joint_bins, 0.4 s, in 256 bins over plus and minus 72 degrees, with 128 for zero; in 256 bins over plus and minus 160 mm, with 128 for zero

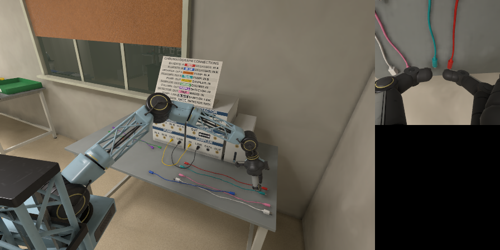R joints 27 63 -60 78 54 48 -73, 465 -784 54, -3 -38 -93, 95 -29 9, 18, tips 0 -22 157, 30 124 157, 0 20 160, -30 125 157. Torso joints 395. Base. Camera -340 -492 774, 88 13 -45, 16 -99 4

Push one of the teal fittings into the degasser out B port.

127 131 123 129 138 130 117 34 128 128 128 128 128 128 128 129 128 128 128 128 128 128 128 128
